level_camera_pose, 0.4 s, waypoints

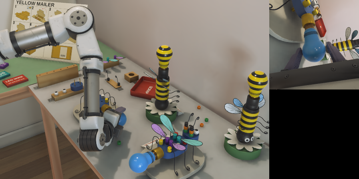R -54 669 917, 31 31 90, 30 -93 22, 68. Base. Camera 1493, 0 51 86, 100 0 0
R486667479531531590530407522068 B500500500

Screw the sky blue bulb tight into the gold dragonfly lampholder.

R486667480532527591526405519054
